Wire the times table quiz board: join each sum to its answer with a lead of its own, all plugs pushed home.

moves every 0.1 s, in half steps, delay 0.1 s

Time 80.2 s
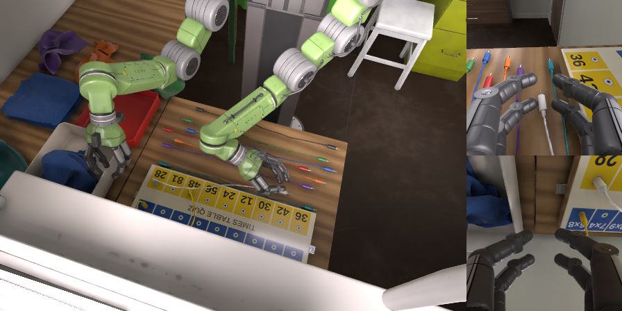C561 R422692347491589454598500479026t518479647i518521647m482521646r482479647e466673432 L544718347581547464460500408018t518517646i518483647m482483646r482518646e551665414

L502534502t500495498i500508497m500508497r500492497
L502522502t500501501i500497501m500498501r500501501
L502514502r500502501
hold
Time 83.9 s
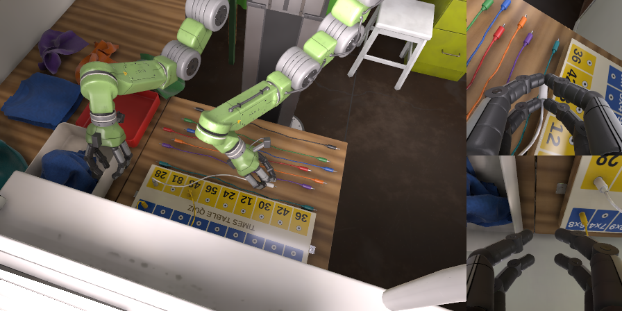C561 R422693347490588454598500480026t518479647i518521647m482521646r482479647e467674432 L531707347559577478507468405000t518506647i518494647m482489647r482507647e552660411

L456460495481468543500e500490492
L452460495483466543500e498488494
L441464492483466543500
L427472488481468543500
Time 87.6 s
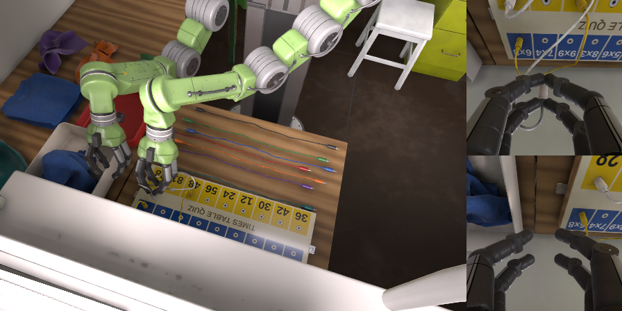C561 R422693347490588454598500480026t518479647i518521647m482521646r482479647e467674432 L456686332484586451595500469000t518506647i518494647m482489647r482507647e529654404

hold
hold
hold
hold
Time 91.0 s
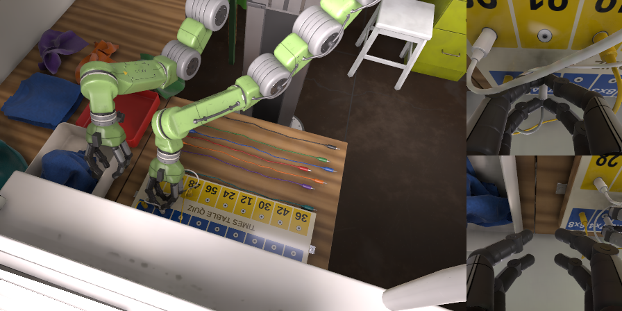C561 R422693347490588454598500480026t518479647i518521647m482521646r482479647e467674432 L457713332483585450595501469000t518506647i518494647m482489647r482507647e532661405

L504516504
L504524506
L504530506r500494498
L506536508
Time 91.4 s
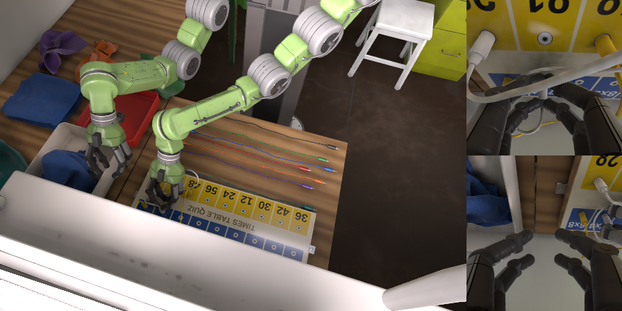C561 R422693347490588454598500480026t518479647i518521647m482521646r482479647e467674432 L457715332483585450595501469000t518506647i518494647m482489647r482506646e532661405

L506540508m500508497
L506534506
L506532506
L506520504
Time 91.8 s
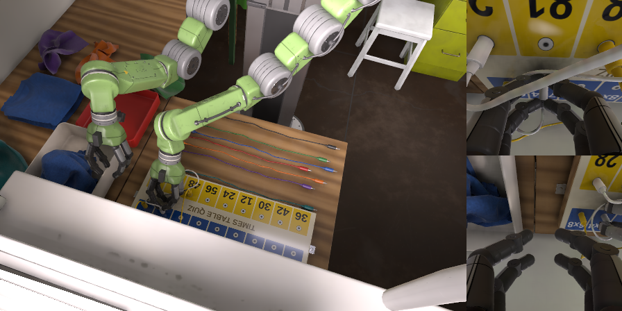C561 R422692348490588454598500480026t518479647i518521647m482521646r482479647e467674432 L457716332482584448595502469000t518506647i518494647m482490647r482507646e532662406

L506508502
L504498500
L504492500
L504492500
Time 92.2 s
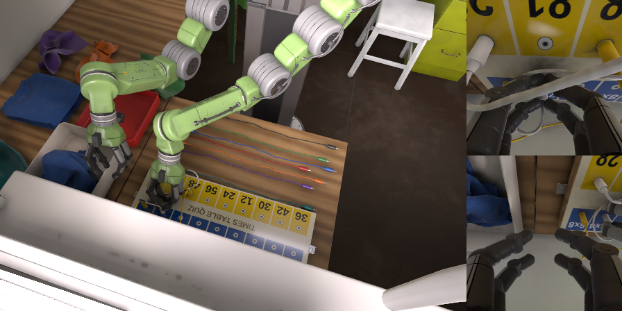C561 R422693347490588454598500480026t518479647i518521647m482521646r482479647e467674432 L457716332483585450595501469000t518506647i518494647m482490647r482507647e532662405

hold
L502494502
L502494502
Li500505498
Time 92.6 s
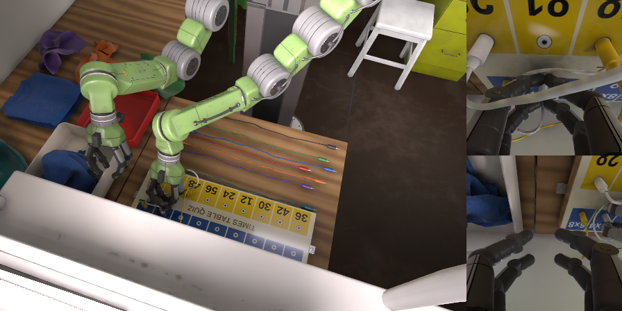C561 R422693347490588454598500480026t518479647i518521647m482521646r482479647e467674432 L457716332483586451595501469000t518506647i518494647m482490647r482507647e532661405

R502498504 Lt500501499i500500499m500503498r500498498
R504498506 Lt500509500i500492500m500495499r500507499
R506498506 L502494502t500514500i500486500m500490499r500513499
R506500508502500502500 L504494502t500512500m500489500r500513500
R507500510 L504492506t500507500m500493500
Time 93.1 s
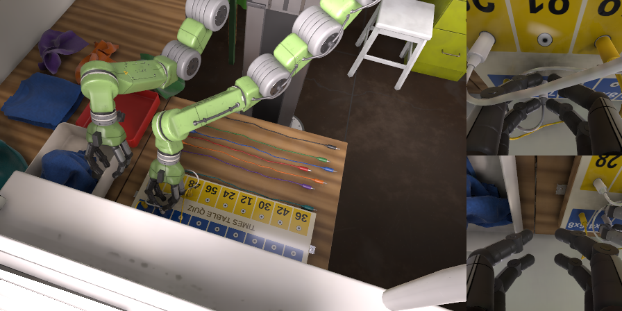C561 R422693348490588454598500480026t518479647i518521647m482521646r482479647e467674433 L457715332483585451595501469010t518514646i518487646m482486646r482512646e532661405

R509500509502498502500 L507482510
R509498509 L509466517r500501500
R509498511502498500500 L513450523
R509498511502498500500 L524440531502502496500
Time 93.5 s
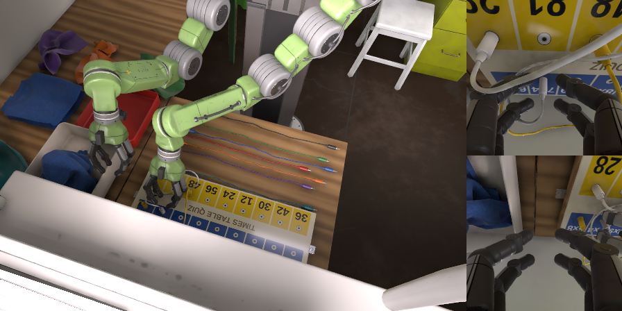C561 R423693350490589455598502481026t518479647i518521647m482521646r482479647e468675434 L457711333483585451595501469025t518521646i518480647m482479646r482521647e533663406

R509498511502498502500 L538436534505508490500
R509500511 L562446532511516477500
R509500511502500502500 L586460527516524467500
R509500509 L607478519521530457500
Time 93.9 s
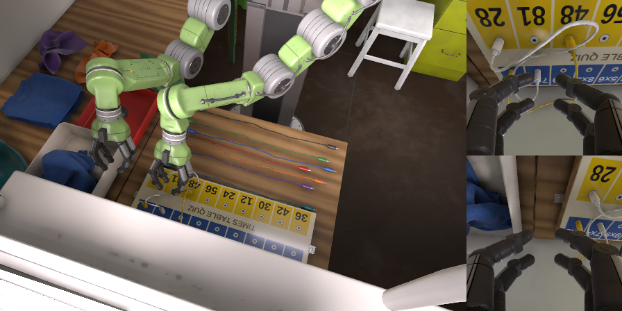C561 R424693352490589456598502482026t518479647i518521647m482521646r482479647e469675435 L465699340486588454593496463025t518521646i518479647m482479646r482521647e536665409

R509498509504498502500 L621492515527536448500
R511500517508494504500 L627500514528538442500
R516500525514490507500 L627502514528540442500
R524500539525482514500 L627504512528540442500
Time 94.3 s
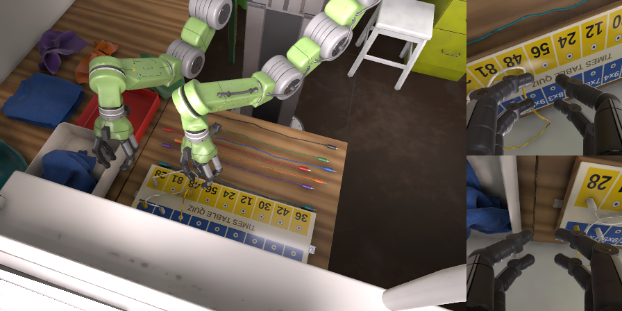C561 R425693354489590458598504483026t518479647i518521647m482521646r482479647e470675436 L485697343504595468579478443025t518521646i518479647m482479646r482521647e542664407

R531498550533476520500 L627506512528540442500
R540500562544470525500 L625508512528540442500
R546502571552466529500 L623514512526540442500
R553508577556462531500 L619520513527538444500
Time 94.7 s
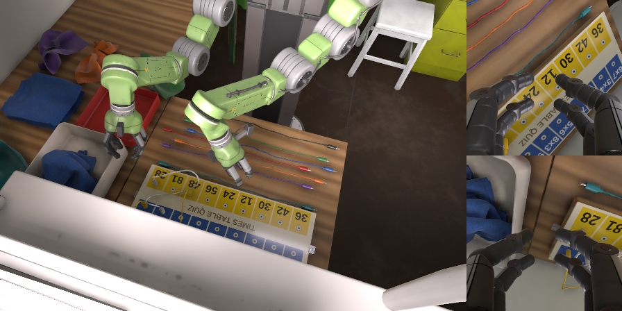C561 R431694365482595476598519502026t518479647i518521647m482521646r482479647e475673437 L514698347537591482543466416025t518521646i518479647m482479646r482521647e548657408

R555514579556462531500 L617524513527538444500
R553522577554466529500 L617528513526540442500
R548528571548470525500 L615532513527540444500
R540532558537476520500e522498525 L607538513525536448500e536514526
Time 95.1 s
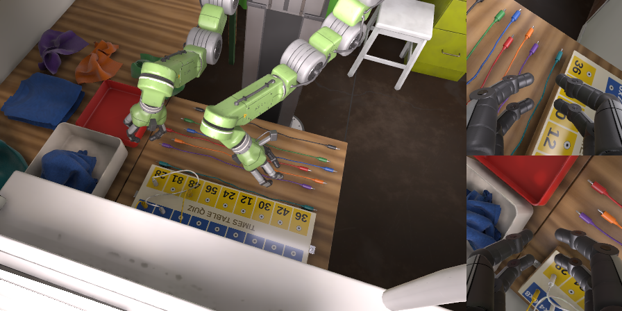C561 R441696381463593505587533536026t518479647i518521647m482521646r482479647e486670445 L539702349564575483505474404025t518521646i518479647m482479646r482521647e555654412

R531532542527484514500 L599540512523534452500
R518524525515490509500 L583542511520528461500
R509518513508496504500 L563538510514520469500
Re502486506 L543530507507514480500
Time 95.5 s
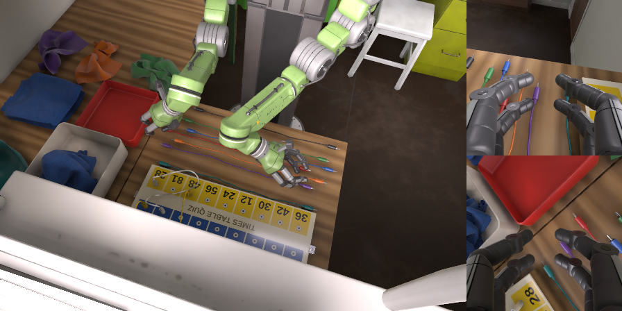C561 R447702390452586517578533554026t518479647i518521647m482521646r482479647e491671452 L559710352580554477476493403025t518521646i518479647m482479646r482521647e563658418

R502502502 L524520505503508490500
Re500488506 L512510503502504496500
hold
hold
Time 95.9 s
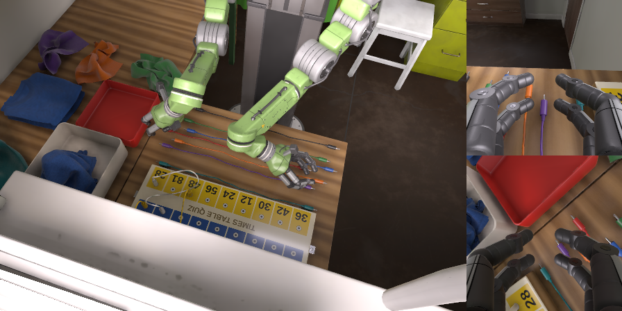C561 R447703391451585518577532555026t518479647i518521647m482521646r482479647e491670453 L565714352584548473469500405025t518521646i518479647m482479646r482521647e566661420

R500500502
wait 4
R500500502
hold
hold
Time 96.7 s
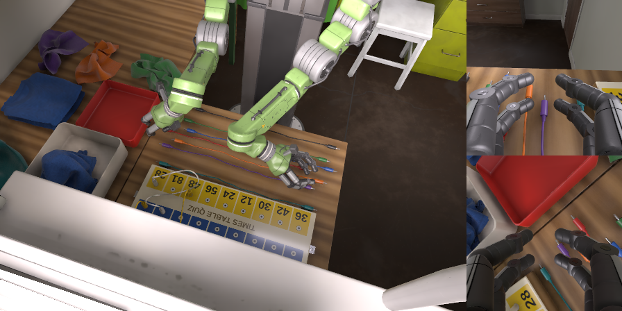C561 R447704391451586518577532555026t518479647i518521647m482521646r482479647e491670453 L565714352584547473469500405025t518521646i518479647m482479646r482521647e566662420

hold
L500510502t500495500i500505500m500504500r500495500
L498524502500502500500
L496536502500504500500r500495500
L496542502500506500500i500504499m500503499r500497499
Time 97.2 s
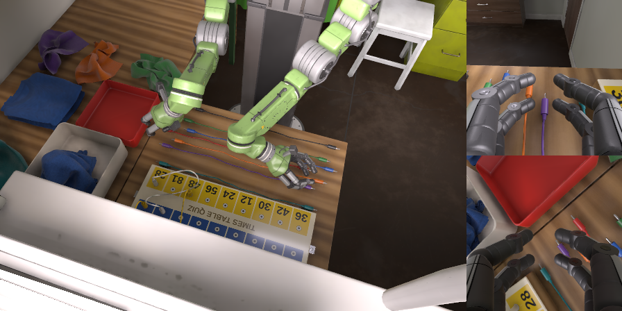C561 R447704391451586518577532555026t518479647i518521647m482521646r482479647e491670453 L565717352584547472469500405019t518517646i518482647m482481646r482518647e565663420

L498542502t500491497i500513495m500512496r500487495
L500534502t500499500i500502500m500501500r500498500
L500522500t500494498i500508497m500508498r500492497
L502514502t500504502i500493503m500496503r500506503
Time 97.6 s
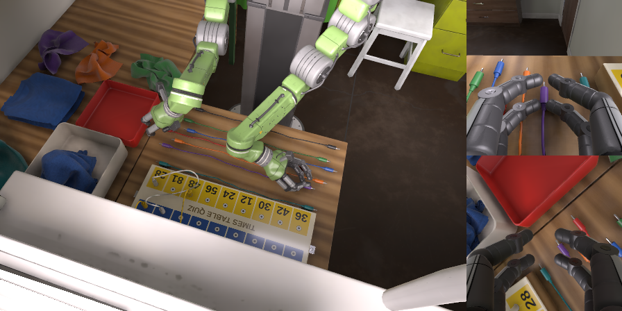C561 R447704391451586518577532555026t518479647i518521647m482521646r482479647e491670453 L564725352583547471467500406004t518511645i518491644m482489644r482509644e564667420

Li500494502
Lm500495502r500507502
L502502502m500494502r500506502
Lm500494502r500506502
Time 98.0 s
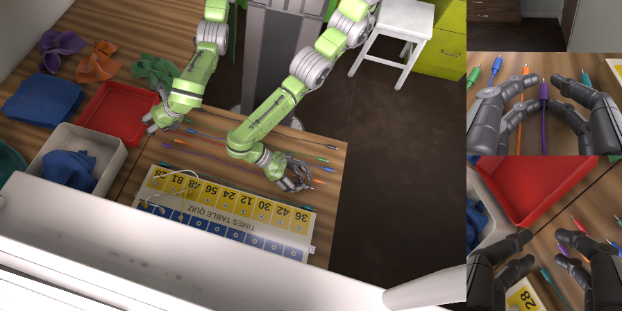C561 R447704391452586518577532554026t518479647i518521647m482521646r482479647e491670453 L564726352583547470466500406013t518515647i518485646m482488646r482512646e564668420

Lt500497500i500503500m500500501r500500501
Lt500494500i500505500m500503501r500497501
Li500505500m500504501r500496501
Lt500494500i500505500m500505500r500495500
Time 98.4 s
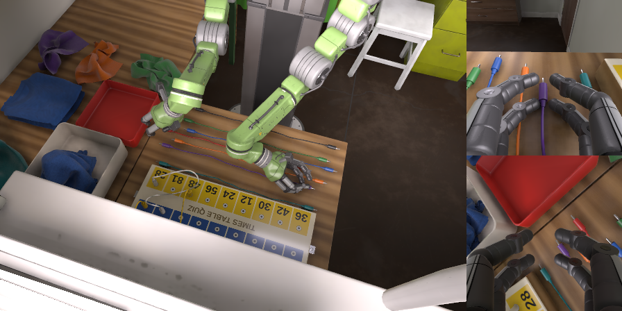C561 R447704391452586518577532555026t518479647i518521647m482521646r482479647e491670453 L564726352583547470466500406009t518512647i518487647m482487647r482514647e564668420

Lt500494500i500505500m500506500r500493500
Li500505500m500507499r500493499
Lt500499500i500503500m500504499r500495499
Lt500497498i500505498m500507497r500493497
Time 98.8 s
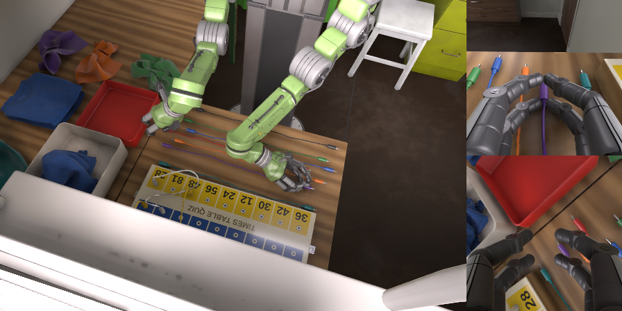C561 R447704391452586518577532555026t518479647i518521647m482521646r482479647e491670453 L564726352583547470466500406000t518506647i518492647m482490648r482510648e564667420

Li500505497
L504500504
R504498500500498500500 L504492504500500500500t500496498i500505498m500507497r500493497
R508500500502498502500 L504480502498498502500
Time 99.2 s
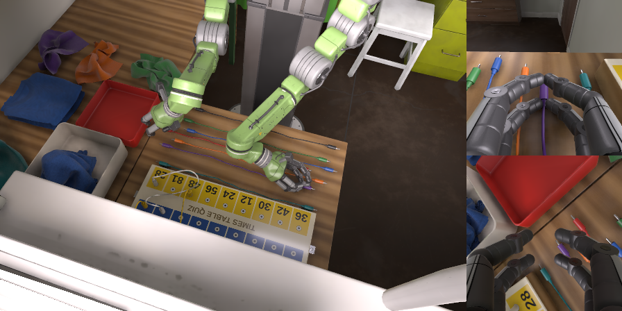C561 R447704391452586518577532555026t518479647i518521647m482521646r482479647e491670453 L564726352583547470466500406000t518505647i518493646m482491647r482509647e564667420

R510500501502498502500 L504470502496496506500r500493497
R510500501504498502500 L508468502493488514500
R510502499504496502500 L512468501489480523500
R512502497504496502500 L516470501484472531500
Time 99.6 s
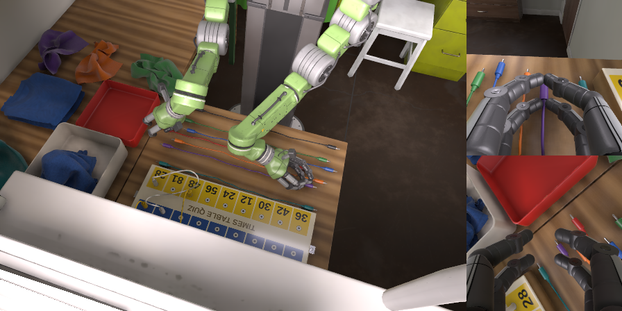C561 R448704391450585519576532556026t518479647i518521647m482521646r482479647e491670453 L565721352582551472470496405000t518505646i518493647m482491647r482509647e567666421

R512502497504496502500 L518476501480468539500
R514502497506494504500 L518480503479464543500
R518504495512490507500 L520482503479462545500
R525504490521484511500 L518484503479462545500
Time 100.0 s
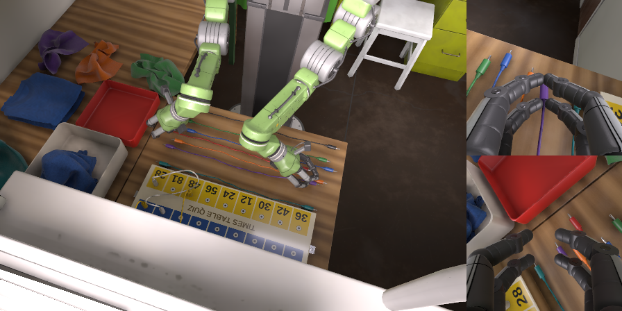C561 R450705390448583521574531560026t518479647i518521647m482521646r482479647e492669452 L568717353571568481495478403000t518505646i518493647m482491647r482509647e573665423

R531506488529480514500 L518486503477462546500
R539510486537472518500 L518486503477462546500
R543514483543468521500 L518486503479462547500
R545518483545466521500 L516486505479462547500
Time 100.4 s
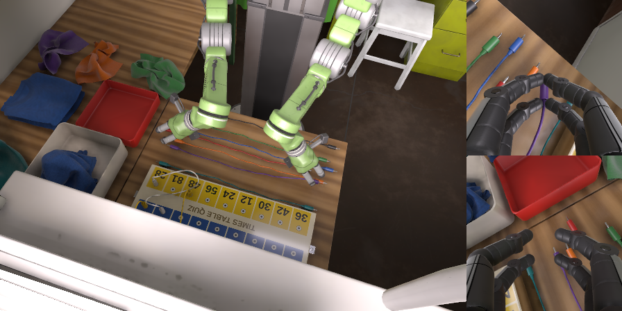C561 R456706388437572528561524575026t518479647i518521647m482521646r482479647e495666447 L571714353549585484530466411000t518505646i518493647m482491647r482509647e580667429

R543522485541468519500 L514488505479464543500
R537526490535472518500 L512490503480468537500
R530528492527478512500 L508492504486474531500
R518526495516488507500 L504494504491482521500
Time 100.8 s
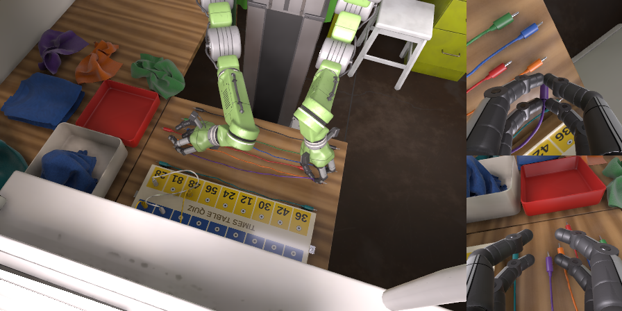C561 R465710384421552531540506592026t518479647i518521647m482521646r482479647e500665440 L573712354525595480561469428000t518505646i518493647m482491647r482509647e586671435

R510520497508494504500 L502498504495490512500
R504512500 L502498500496496506500
R500504502500498500500
hold
